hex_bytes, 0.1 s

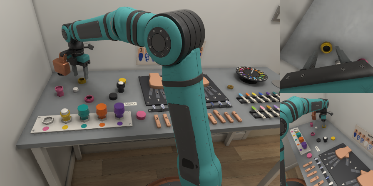R -288 486 809, 0 100 0, 91 0 -42, 59. Camera 527, 3 59 81, 100 -5 0

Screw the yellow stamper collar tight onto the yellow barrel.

8007FE84D80080080075C
